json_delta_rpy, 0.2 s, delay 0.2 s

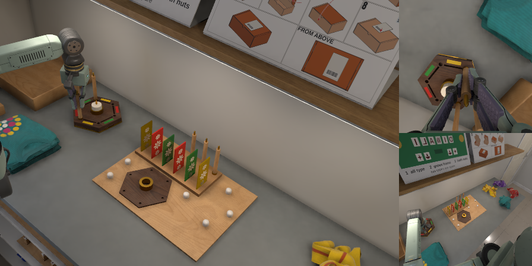R 693 223 101, 0 0 -100, -55 84 0, 11. Base. Camera -28 -775 1025, 63 41 -66, 61 -79 9

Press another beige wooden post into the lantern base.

{"arm": {"position": {"x": 0.1, "y": 0.1, "z": 3.0}, "rotation": {"roll": -0.2, "pitch": 0.0, "yaw": 0.0}, "grip": 0.22}}
